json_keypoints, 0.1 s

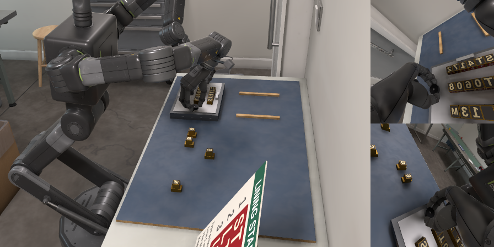R 427 -89 936, 0 0 -100, -80 -60 0, 23, tips 16 27 125, 24 65 125, 6 65 125, -10 40 66, -22 39 59. L 429 98 936, 0 0 -100, -93 -36 0, 23, tips 15 -28 124, 23 -65 126, 6 -67 125, -10 -40 66, -21 -39 59. Base. Camera 632 -1305 1670, -16 82 -55, 99 17 -5
{"right": {"points": [427.0, -89.3, 1055.7, 444.4, -75.9, 935.8, 409.8, -101.8, 935.6], "thumb": [15.5, 27.0, 124.7], "index": [23.7, 65.2, 125.4], "middle": [6.1, 65.1, 125.3], "ring": [-10.2, 40.3, 65.9], "little": [-21.8, 39.5, 59.4]}, "left": {"points": [429.0, 98.2, 1056.5, 408.7, 89.8, 936.5, 449.2, 105.4, 936.4], "thumb": [15.0, -27.6, 124.3], "index": [23.4, -65.3, 125.7], "middle": [6.4, -66.9, 125.4], "ring": [-9.8, -40.3, 66.0], "little": [-21.2, -38.9, 59.5]}, "base": [0.0, 0.0, 0.000]}

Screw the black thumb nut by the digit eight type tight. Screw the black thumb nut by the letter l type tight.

{"right": {"points": [426.8, -88.8, 1055.6, 438.3, -83.0, 935.6, 415.4, -93.9, 935.6], "thumb": [16.5, 48.0, 117.7], "index": [22.6, 56.2, 122.4], "middle": [6.1, 57.1, 121.3], "ring": [-10.2, 40.4, 63.0], "little": [-20.8, 39.5, 56.4]}, "left": {"points": [428.7, 98.5, 1056.5, 416.0, 95.8, 936.5, 440.8, 100.0, 936.4], "thumb": [17.0, -44.6, 119.3], "index": [22.4, -57.3, 122.7], "middle": [6.4, -58.9, 122.4], "ring": [-9.8, -40.3, 63.0], "little": [-21.2, -38.9, 57.5]}}
